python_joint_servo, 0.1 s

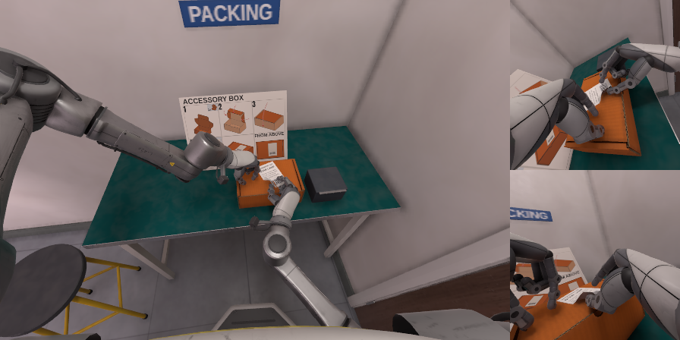R joints -6 8 -39 99 -88 -54 140, 546 -98 102, 89 22 -40, 42 -75 51, 10, tips 15 32 134, 17 70 136, 6 47 80, -11 44 71. L joints 89 42 -122 109 5 -17 92, 562 -4 107, 3 -5 -100, -47 88 -6, 10, tips 15 -32 134, 17 -69 135, 7 -47 81, -11 -44 71. Torso joints 800. Base. Head -3 50. Camera 131 -4 674, 64 -3 -77, -5 -100 0
right.servo_j([-0.111, 0.141, -0.679, 1.732, -1.530, -0.935, 2.445])
right.gripper.move(0.010)
right.move_thumb(0.015, 0.032, 0.134)
right.move_index(0.017, 0.070, 0.136)
right.move_middle(0.006, 0.047, 0.080)
right.move_ring(-0.011, 0.044, 0.071)
left.servo_j([1.556, 0.741, -2.126, 1.903, 0.092, -0.296, 1.606])
left.gripper.move(0.010)
left.move_thumb(0.015, -0.032, 0.134)
left.move_index(0.017, -0.069, 0.135)
left.move_middle(0.007, -0.047, 0.081)
left.move_ring(-0.011, -0.044, 0.071)
torso.move(0.800)
base.move(0.000, 0.000, 0.000)
head.move(-0.051, 0.872)

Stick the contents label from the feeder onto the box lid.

right.servo_j([-0.111, 0.141, -0.679, 1.734, -1.528, -0.934, 2.442])
right.gripper.move(0.012)
right.move_thumb(0.016, 0.031, 0.135)
right.move_index(0.016, 0.069, 0.136)
left.servo_j([1.558, 0.721, -2.145, 1.885, 0.107, -0.289, 1.599])
left.gripper.move(0.011)
left.move_index(0.017, -0.070, 0.135)
left.move_ring(-0.011, -0.044, 0.072)
head.move(-0.054, 0.873)
